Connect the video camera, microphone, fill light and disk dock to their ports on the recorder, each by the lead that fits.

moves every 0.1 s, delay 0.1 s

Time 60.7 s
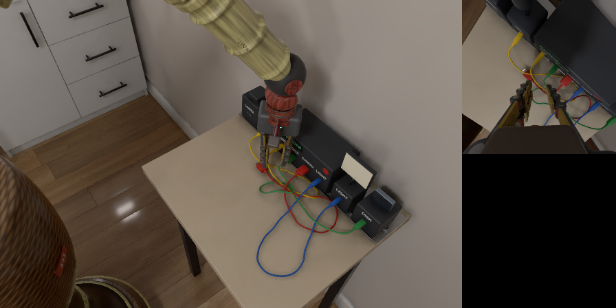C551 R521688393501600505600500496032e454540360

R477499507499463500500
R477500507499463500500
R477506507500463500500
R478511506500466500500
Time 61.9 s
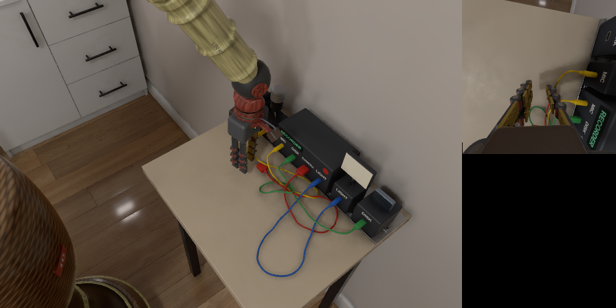C551 R505697398497600502566500575032e451543366

R496504501500498500508
R493509502500497500500
R494513503
R500512505
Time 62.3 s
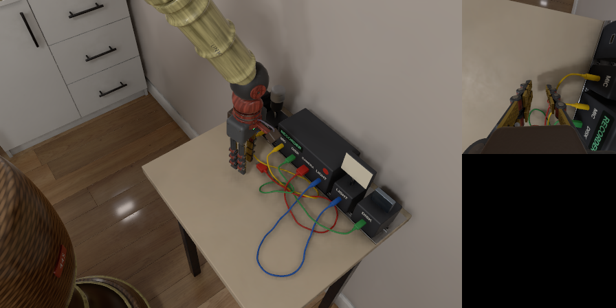C551 R504700399497600502564500577032e452546367

R506509507
R512504508
R515500508
R514498507
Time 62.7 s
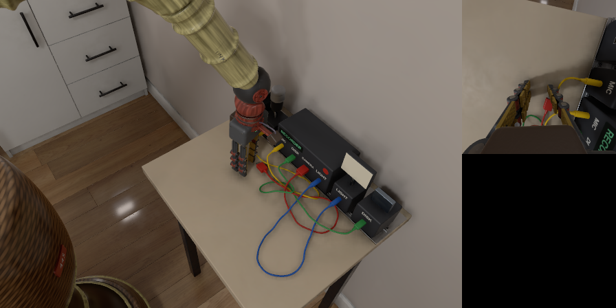C551 R508704403497600502564501577040e454551369

R510498502
R506498497
R505498492
R504498489
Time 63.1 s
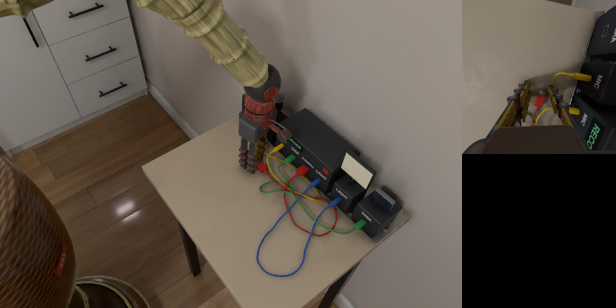C551 R512704403497600502564500577040e455553368

R502498490
R499498493
R494498493
R489498491
